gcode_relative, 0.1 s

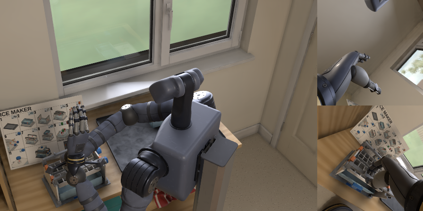R 511 130 171, -5 -12 -99, 91 -42 0, 7, tips 15 36 124, 24 58 125, 6 58 125, -10 43 56, -22 42 51. L 393 168 589, 73 -49 47, 56 4 -83, 96, tips 15 12 123, 21 -106 124, 4 -106 125, -13 -107 122, -28 -104 102. Base. Camera -402 930 1532, 39 -66 -64, -85 -53 3

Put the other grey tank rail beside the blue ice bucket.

T1 G91 G1 X-0.1 Y-0.4 Z-1.4 A0.6 B-0.3 C0.0 S0.0
